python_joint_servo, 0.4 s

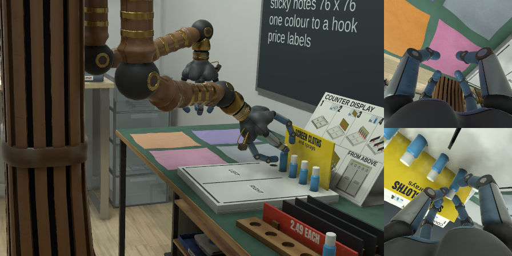R joints 4 -3 -39 87 -45 -50 -23, 640 -6 109, 78 -9 -62, 19 98 9, 17, tips 0 -9 180, 45 0 179, 1 27 182, -32 0 179. L joints 9 -6 4 115 0 -108 152, 470 332 178, 0 0 -100, 97 -26 0, 60, tips 0 40 179, 40 0 179, 0 -40 179, -40 0 179. Torso joints 642. Base. Camera -239 -1459 548, 35 91 -23, 94 -35 4
right.servo_j([0.078, -0.059, -0.687, 1.512, -0.791, -0.871, -0.397])
right.gripper.move(0.017)
right.move_thumb(0.000, -0.009, 0.180)
right.move_index(0.045, 0.000, 0.179)
right.move_middle(0.001, 0.027, 0.182)
right.move_ring(-0.032, 0.000, 0.179)
left.servo_j([0.152, -0.111, 0.069, 2.002, 0.008, -1.888, 2.661])
left.gripper.move(0.060)
left.move_thumb(0.000, 0.040, 0.179)
left.move_index(0.040, 0.000, 0.179)
left.move_middle(0.000, -0.040, 0.179)
left.move_ring(-0.040, 0.000, 0.179)
torso.move(0.642)
base.move(0.000, 0.000, 0.000)

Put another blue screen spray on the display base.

right.servo_j([0.076, -0.055, -0.688, 1.493, -0.799, -0.861, -0.380])
right.gripper.move(0.002)
right.move_thumb(0.000, -0.006, 0.178)
right.move_index(0.044, 0.000, 0.179)
right.move_middle(0.000, 0.021, 0.180)
right.move_ring(-0.032, 0.000, 0.178)
